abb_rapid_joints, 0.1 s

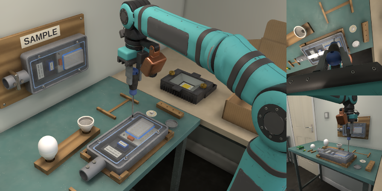R joints -3 -12 106 0 86 169, 534 23 213, 0 0 -100, 24 -97 0, 31. Camera -264 468 751, 71 -43 -55, -49 -87 5
MoveAbsJ [-2.8,-11.9,105.9,0.0,85.8,169.0], vmax, fine, tool0;
g_MoveTo 31.3;

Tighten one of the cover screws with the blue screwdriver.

MoveAbsJ [-2.9,-11.9,105.6,0.1,86.2,147.6], vmax, fine, tool0;
g_MoveTo 21.8;
